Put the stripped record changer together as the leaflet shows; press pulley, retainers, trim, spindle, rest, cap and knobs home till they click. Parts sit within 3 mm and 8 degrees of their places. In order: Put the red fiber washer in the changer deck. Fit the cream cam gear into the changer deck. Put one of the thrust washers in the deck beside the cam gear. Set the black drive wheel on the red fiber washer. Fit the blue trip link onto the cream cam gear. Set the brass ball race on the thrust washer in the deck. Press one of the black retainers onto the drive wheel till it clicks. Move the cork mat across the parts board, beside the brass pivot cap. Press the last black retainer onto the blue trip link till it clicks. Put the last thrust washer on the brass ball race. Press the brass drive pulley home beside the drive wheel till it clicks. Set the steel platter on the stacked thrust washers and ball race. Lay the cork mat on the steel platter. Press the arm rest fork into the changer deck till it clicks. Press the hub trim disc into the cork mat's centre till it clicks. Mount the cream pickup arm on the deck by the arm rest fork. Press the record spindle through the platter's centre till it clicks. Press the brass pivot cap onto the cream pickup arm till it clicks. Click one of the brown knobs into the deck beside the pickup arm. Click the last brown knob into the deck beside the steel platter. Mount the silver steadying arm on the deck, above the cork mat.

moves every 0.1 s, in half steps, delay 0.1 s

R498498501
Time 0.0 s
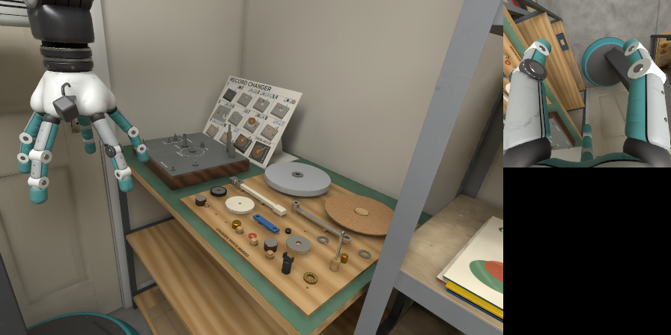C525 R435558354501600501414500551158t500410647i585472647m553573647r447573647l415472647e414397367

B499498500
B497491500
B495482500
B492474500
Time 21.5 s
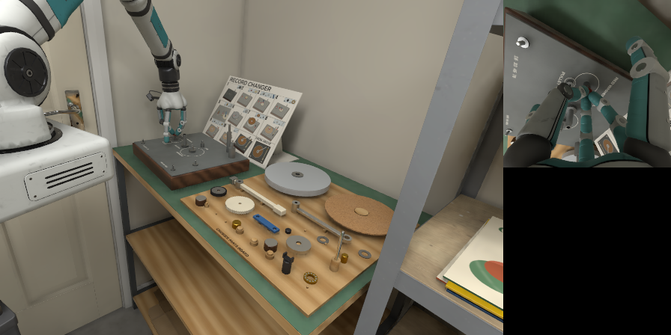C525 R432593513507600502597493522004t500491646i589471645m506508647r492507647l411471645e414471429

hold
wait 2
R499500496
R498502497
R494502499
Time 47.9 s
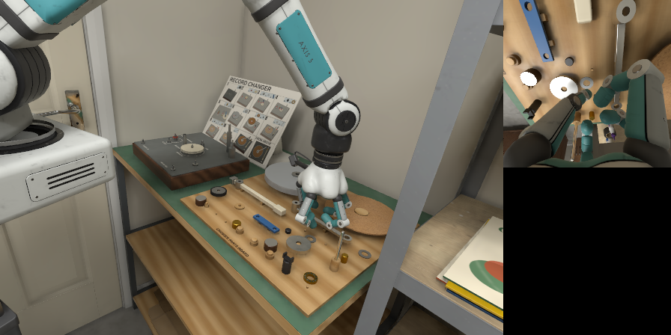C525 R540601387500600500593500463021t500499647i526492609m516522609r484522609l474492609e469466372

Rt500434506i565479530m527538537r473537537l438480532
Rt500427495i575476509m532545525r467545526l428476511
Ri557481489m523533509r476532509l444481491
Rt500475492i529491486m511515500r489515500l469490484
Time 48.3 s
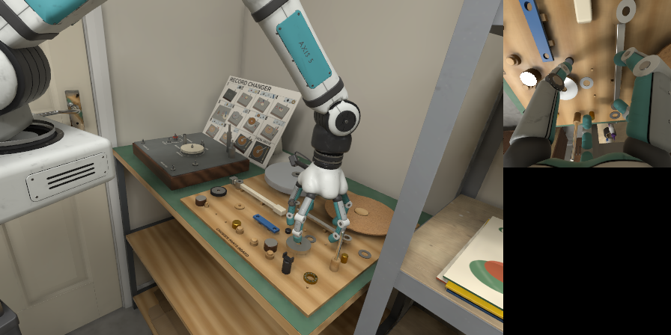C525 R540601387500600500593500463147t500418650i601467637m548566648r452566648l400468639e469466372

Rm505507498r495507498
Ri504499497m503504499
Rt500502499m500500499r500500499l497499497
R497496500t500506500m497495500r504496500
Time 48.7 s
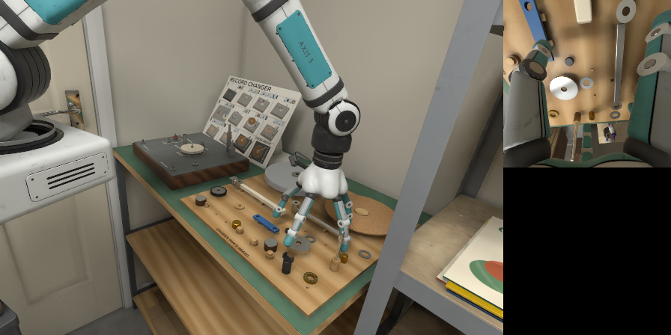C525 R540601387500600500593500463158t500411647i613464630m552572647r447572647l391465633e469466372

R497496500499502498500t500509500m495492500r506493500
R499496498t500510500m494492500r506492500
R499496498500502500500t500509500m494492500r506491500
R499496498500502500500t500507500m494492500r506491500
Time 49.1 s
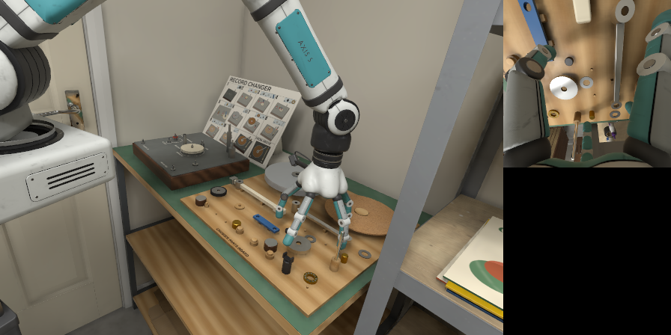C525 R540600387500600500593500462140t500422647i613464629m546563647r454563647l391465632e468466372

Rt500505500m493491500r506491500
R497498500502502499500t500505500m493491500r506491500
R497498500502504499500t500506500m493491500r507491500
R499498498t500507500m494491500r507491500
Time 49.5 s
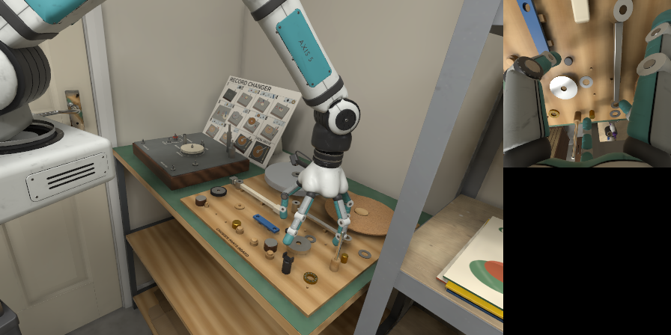C525 R540600387500600500592500460115t500430647i613464629m537551647r463551647l390465632e468466372

R500498500500502500500t500508500m494491500r507491500
R500498500499502498500t500509500m493491500r507491500
R497498500499504498500t500509500m493490500r507491500
R497498500t500508500m493490500r507490500
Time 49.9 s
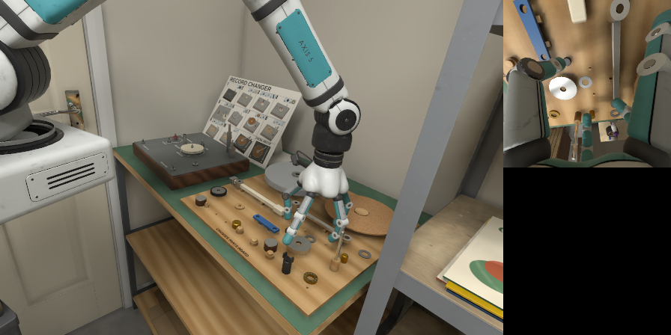C525 R540600387501600500591499459093t500440647i613464629m530542647r470542647l390465632e468466372

R499498498500502500500t500508500m493490500r507490500
R500498500500502500500t500509500m493490500r507490500
R498498501500502500500t500510500m493490500r507490500
R497498500500502500500t500511500m493491500r507490500
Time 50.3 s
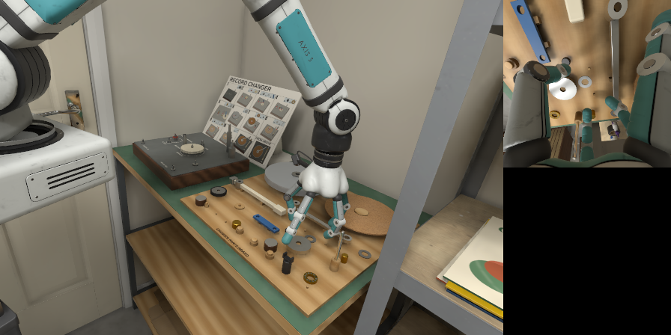C525 R540600388501600500590499457067t500450647i613464629m522530647r478530647l390465632e469466373

R499498498500504500500t500511499m493491499r507490499
Rt500511499m496495499r504495499
R500498500499502498500t500511500m497495500r503495500
R500496500499502498500t500511500m498497500
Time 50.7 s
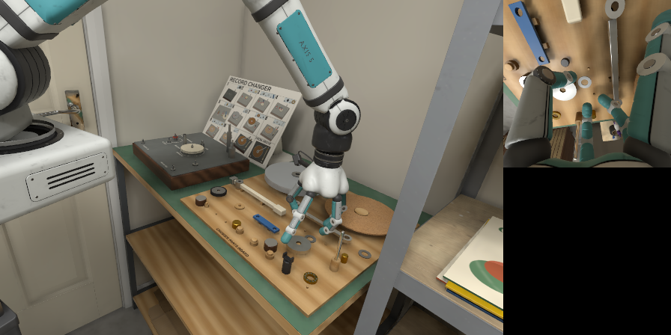C525 R541600388501600499589499455041t500466647i613464629m515521647r485521647l390465632e469466373

Rt500511500
R497498500502502499500t500508497i499500501m495493497r505493497l498499498
R497498500502504499500t500501500i500499500m499499500r501500500l497499497
R499498498t500501500
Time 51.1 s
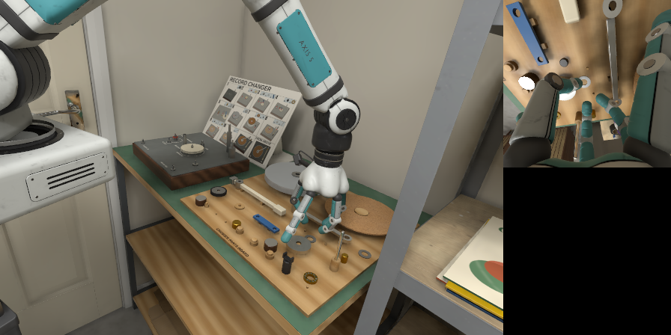C525 R541600388501600500588498453026t500476645i612464630m512516645r488516646l390464632e469466373

R500498500500502500500t500505498i499500500m498497498r502498498l498499498
R499498498500502500500t500500501i501500499m501502500r499501500l497499497
R497498500499502498500t500499500i501500499m500501500r499500500
R497498500499504498500t500499502m502503502r498503502l496499496
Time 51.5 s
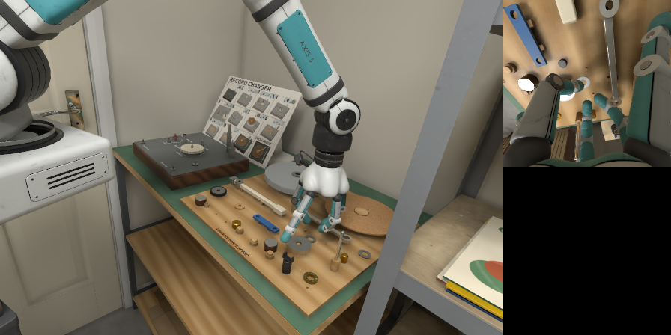C525 R541600388501600499588498452026t500477646i610464632m512516645r488516645l390464632e469466373

R498498501i504499497r499502501
R500500500
Ri502500498
R499502498i501500499
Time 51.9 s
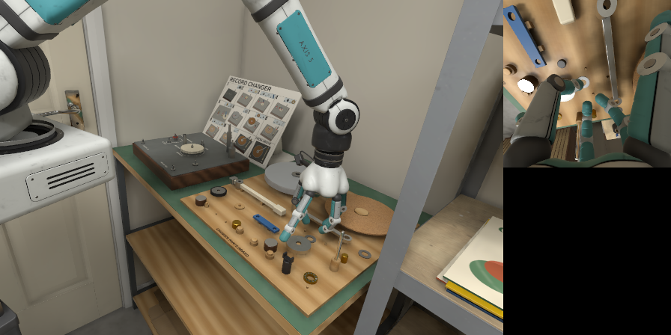C525 R541601388502600499587498451030t500477647i612463629m513519647r487519647l390464632e469467373

R497502500
R497502500500502500500
R497502500
R499502498
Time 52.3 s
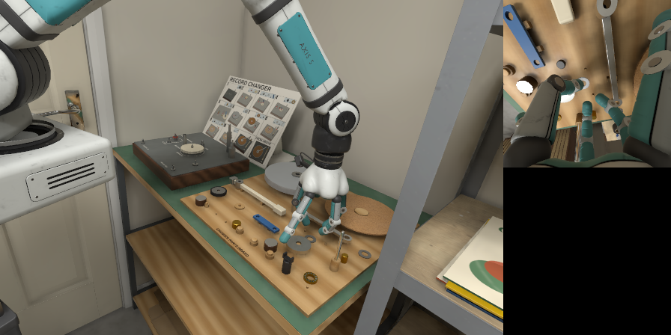C525 R541601388502600499587498450030t500477647i613464629m513519647r487519647l390464632e469467373

R497502500
R496502498
R496502498
R499502498
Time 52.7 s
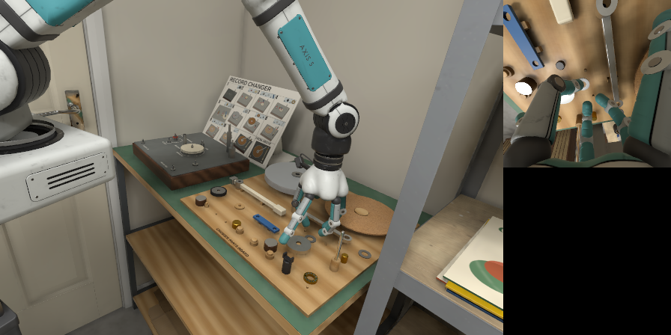C525 R541602388502600499587498450030t500477647i613464629m513519647r487519647l390464632e470468373

R499502498
R497502500
R497502500
hold
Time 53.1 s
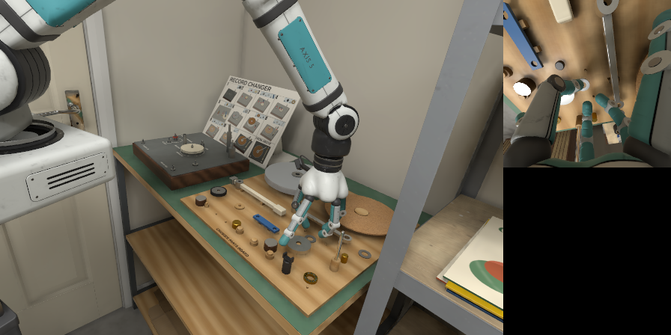C525 R541603388502600499587498450030t500477647i613464629m513519647r487519647l390464632e470468373

hold
hold
R492502496
R488508496
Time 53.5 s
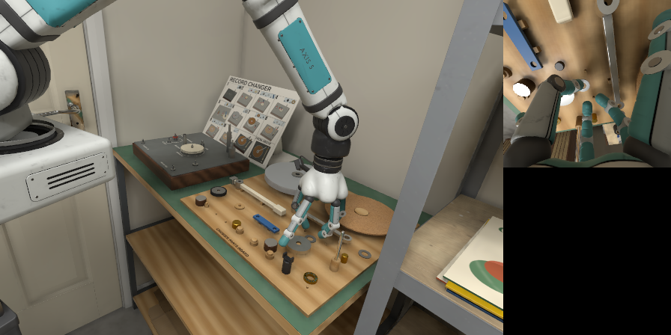C525 R541604388502600499587498450030t500477647i613464629m513519647r487519647l390464632e470468373

R488516496
R492522499
R494518499
R497510500
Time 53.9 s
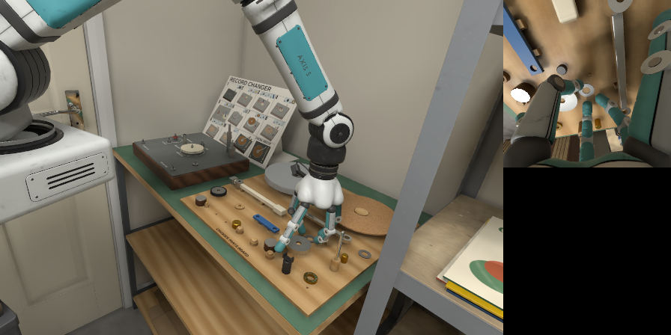C525 R540608388502600499587498450030t500477647i613464629m513519647r487519647l390464632e471470374

R496506498
R496506498
Rt500499500
hold
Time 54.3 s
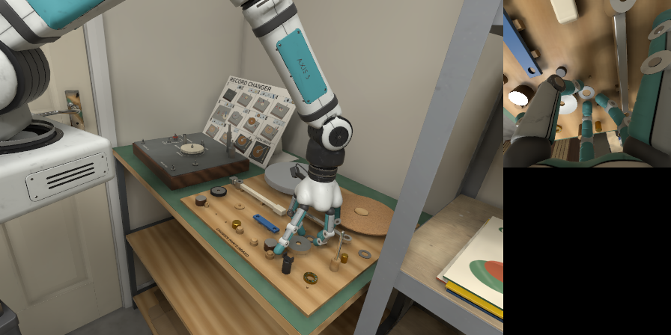C525 R539609388502600499587498450029t500478646i613464629m513518647r487518647l390464632e472470374

hold
Rt500503501m498497500r502497500l497499497
Rt500506501m497496500r503496500
Rm497496500r503496500
Rt500505500m497495500r503495500l498499498
R500506497t500504500m497495500r503495500
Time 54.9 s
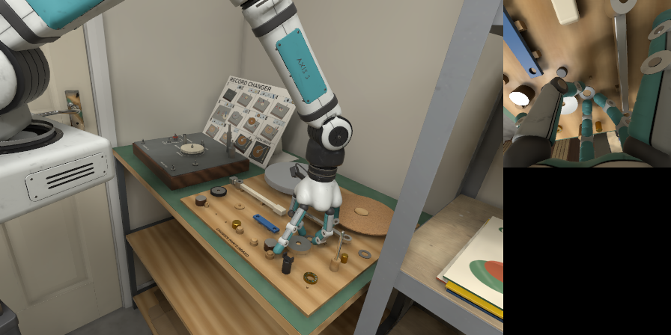C525 R539609388501600499587498450019t500484647i613464629m510514647r490514647l389464631e472470374

Rt500502499m499498499r501498499
Rt500506497i497501503m497496497r503496497l500500499
Rt500509496i494502505m495494496r505494496l503501503
Rl506502505
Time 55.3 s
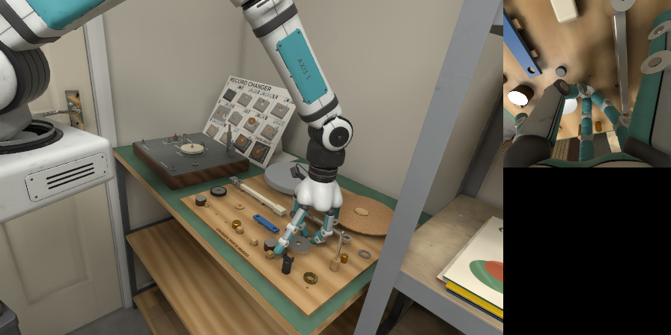C525 R539609388502600499587498450012t500487646i612464630m509511646r491512646l390464632e472470374

Rt500508496i494502505l506502505
Ri494502505l506502505
Ri494502505l506502504
Ri494502504l504501503
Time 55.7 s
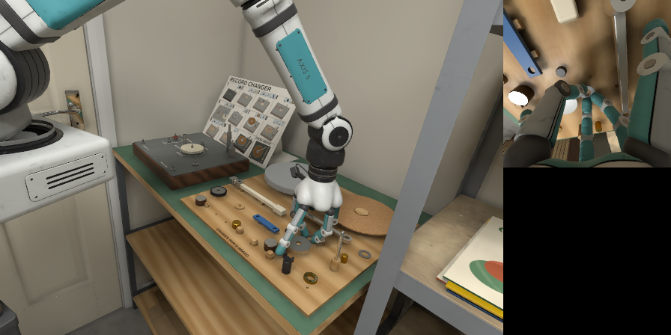C525 R539609388502600499587498450012t500487646i604466636m509511646r491512646l397466638e472470374

R499500498i494502504r505494496
R499492498i493502504
R497476500500498500500i493502504m495494496
R492456503
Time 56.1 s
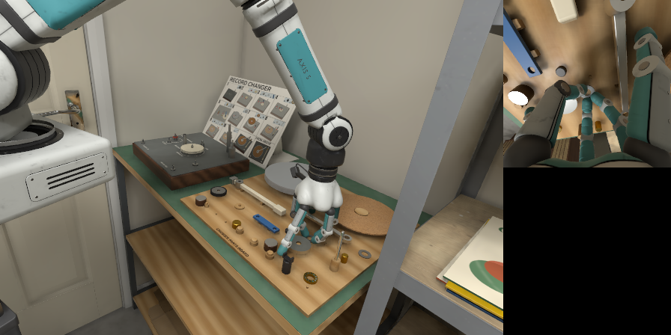C525 R540608387502600499587498450012t500487646i597469641m509511647r492512646l401467640e471469373

R482438516500496500500i495502503
R470426534500490500500
R454426552500484500500
R443434565500480500500
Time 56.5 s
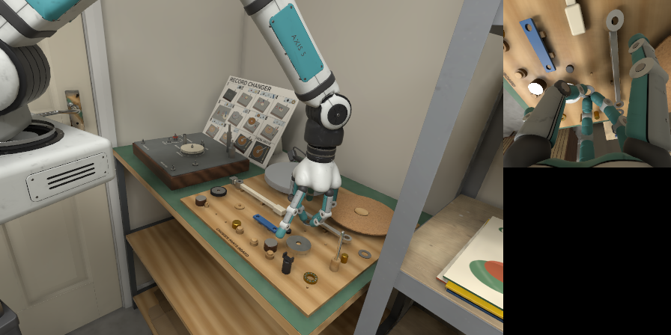C525 R535595393502600499589498455012t500487646i591471645m509511647r492512646l400467640e461459375

R435446571500478500500
R431458576501476502500
R431466579501474502500
R429472580501474502500
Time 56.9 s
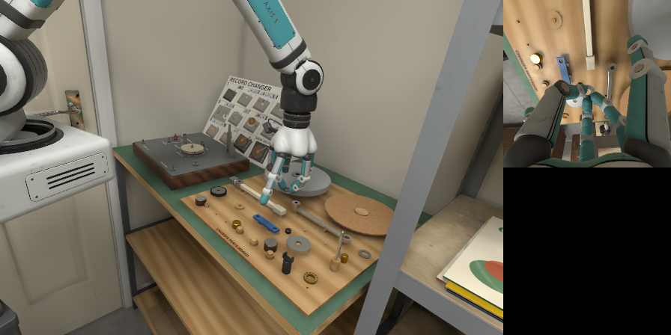C525 R521584408502600499596498471012t500487646i591471645m509511647r492512646l400467640e450452380

R427478581501476502500
R427482581501476502500
R429482580500474500500
R427486581500474500500
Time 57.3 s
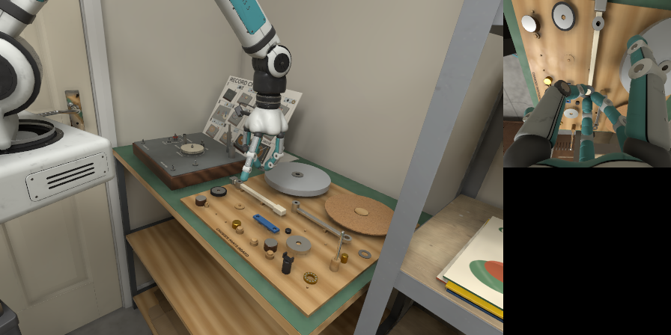C525 R506580426502600500599498489012t500487646i591471645m509511647r492512646l400467640e441448385

R429488583501474502500
R429490583501474502500
R429492583501474502500
R427492581501476502500
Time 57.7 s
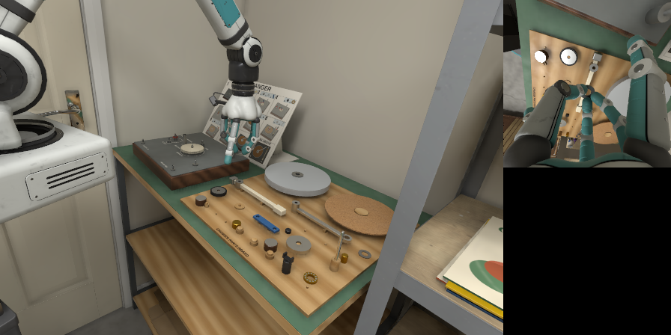C525 R490578444502600500600498509012t500487646i591471645m509511647r492512646l400467640e434448391

R427494581501476502500
R427496581503474500500
R429498580503474500500
R430496581501474502500
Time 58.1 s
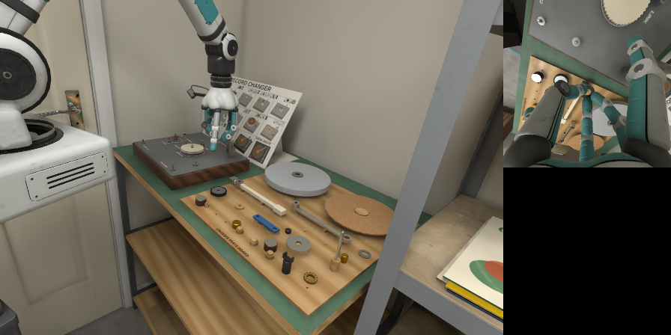C525 R474577462502600500596498528012t500487646i591471645m509511647r492512646l400467640e428449398

R429498583500474500500
R429500583500474500500
R429502580503474500500
R429504580503474500500
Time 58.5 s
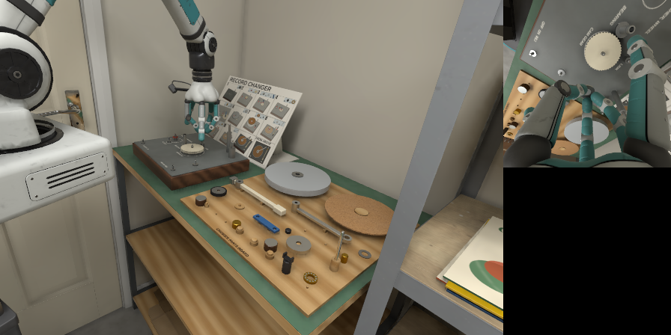C525 R459577480502600500589498546012t500487646i591471645m509511647r492512646l400467640e424453407

R434512576501476502500
R439520570501478502500
R457526550501484502500
R479528522503492500500
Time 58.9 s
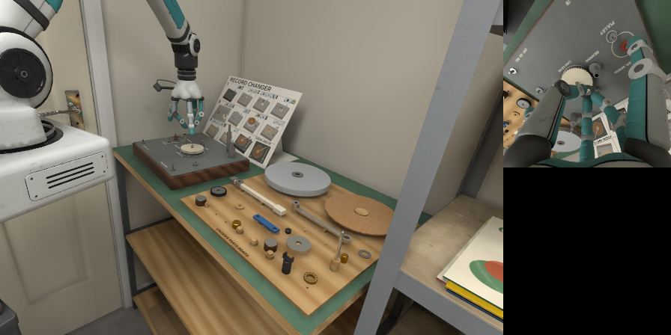C525 R445580496502600501580498560012t500487646i591471645m509511647r492512646l400467640e420459416

R495524503
R500514497
hold
hold
